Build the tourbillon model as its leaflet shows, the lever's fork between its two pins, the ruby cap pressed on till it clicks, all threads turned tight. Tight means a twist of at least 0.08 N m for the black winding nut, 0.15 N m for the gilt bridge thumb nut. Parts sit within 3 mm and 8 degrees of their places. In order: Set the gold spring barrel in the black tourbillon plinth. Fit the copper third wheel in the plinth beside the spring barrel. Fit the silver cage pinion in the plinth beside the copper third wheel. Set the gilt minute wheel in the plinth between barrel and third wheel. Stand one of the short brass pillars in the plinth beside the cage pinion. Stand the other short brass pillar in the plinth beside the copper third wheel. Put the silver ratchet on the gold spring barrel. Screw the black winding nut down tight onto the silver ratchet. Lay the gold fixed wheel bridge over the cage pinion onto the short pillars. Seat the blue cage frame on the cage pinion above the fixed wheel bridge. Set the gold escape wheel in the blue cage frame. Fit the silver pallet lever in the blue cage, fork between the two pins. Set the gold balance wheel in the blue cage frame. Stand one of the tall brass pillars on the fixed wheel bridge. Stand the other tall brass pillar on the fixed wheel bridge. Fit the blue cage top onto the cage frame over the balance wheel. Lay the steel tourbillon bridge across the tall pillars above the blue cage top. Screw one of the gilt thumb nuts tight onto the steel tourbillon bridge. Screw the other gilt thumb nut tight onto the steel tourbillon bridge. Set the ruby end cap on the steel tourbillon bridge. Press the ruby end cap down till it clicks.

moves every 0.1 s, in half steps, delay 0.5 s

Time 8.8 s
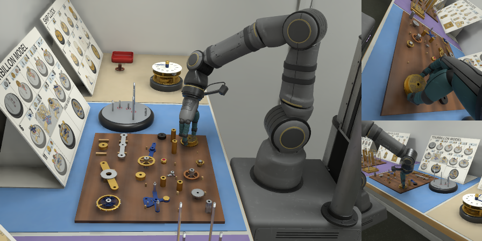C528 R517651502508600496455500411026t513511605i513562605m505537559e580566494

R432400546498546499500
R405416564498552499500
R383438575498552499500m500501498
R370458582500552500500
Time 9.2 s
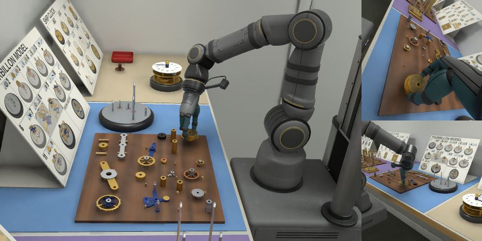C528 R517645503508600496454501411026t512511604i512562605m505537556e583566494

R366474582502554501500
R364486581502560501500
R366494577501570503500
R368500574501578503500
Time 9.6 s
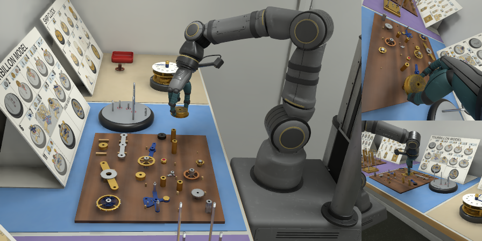C528 R504630511507600494432500427026t512511604i512562605m505537554e580566494

R371502571501584503500
R372502569501588503500
R389506560501586503500
R417514548503584504500
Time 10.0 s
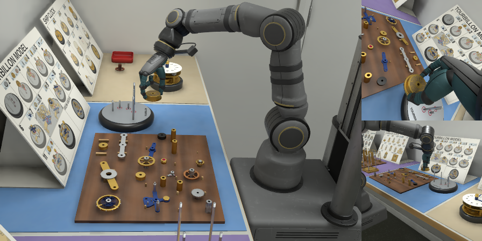C528 R484626523506600492413501451027t512511604i512562605m505538553e563568494

R449530530504568502500
R476550517504544502500
R491556509502522501500
R498550504
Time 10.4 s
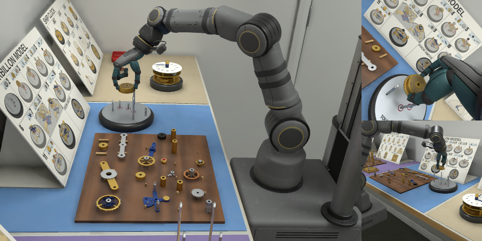C528 R464626533502600490400501494027t512511604i512562605m505538553e550573494

R499534502
hold
hold
hold
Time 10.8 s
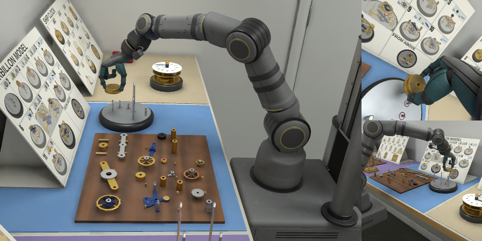C528 R458632537499600491403501523027t513511604i512562605m505538553e547575492

hold
hold
R500500500
R501502498
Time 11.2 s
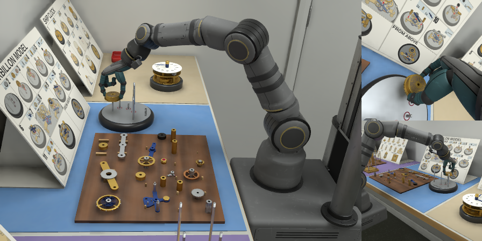C528 R458637537498600491403501524027t512511604i512562605m505538553e546575492

R501504498
R499506497
R500506500
R500508500
R500508500
R500508500
hold
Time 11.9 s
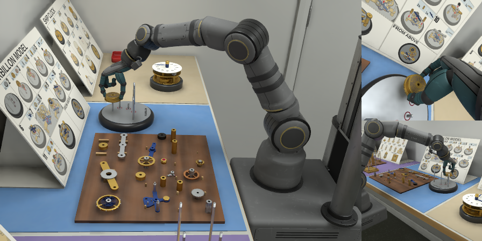C528 R458637537498600491403500524027t512511604i512562605m505538553e546575492

hold
hold
hold
R499508502e494504495
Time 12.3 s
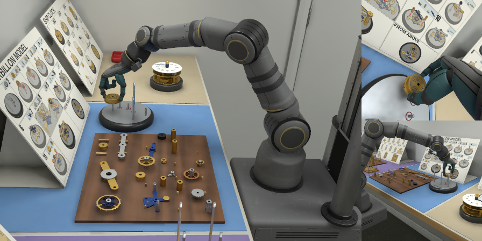C528 R458639537498600491403500524026t513511604i512562605m505538553e546575492

R499520502
R500534500
R500544500
R500538500
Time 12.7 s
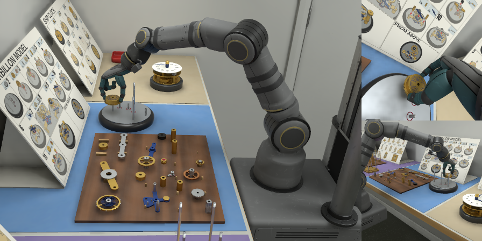C528 R458639537498600491403500524026t513511604i512562605m505538553e546575492

R500528500
hold
hold
hold
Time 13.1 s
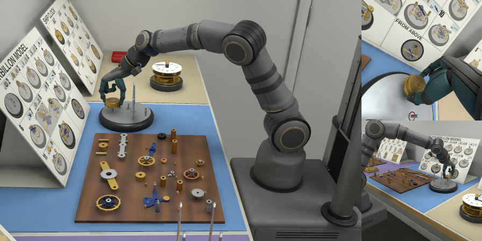C528 R458644537498600491403501524026t513511604i512562605m505538553e544576492

hold
Rt501506499i501494499
Rt500499500i500499500
Ri500501500
